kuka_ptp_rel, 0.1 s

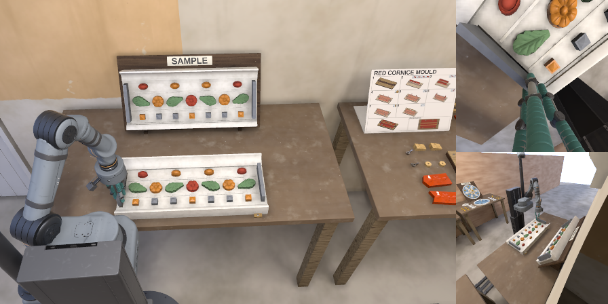R joints -87 116 34 122 -7 28 -34, 344 4 74, -1 0 -100, -3 -100 0, 22. Torso joints 822. Base. Camera -503 -326 1314, 64 -7 -76, -9 -100 2

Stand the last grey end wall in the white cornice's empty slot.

PTP_REL {A1 -0.05, A2 0.08, A3 0.30, A4 0.06, A5 0.11, A6 -0.43, A7 0.08}
GRIP(12.9)
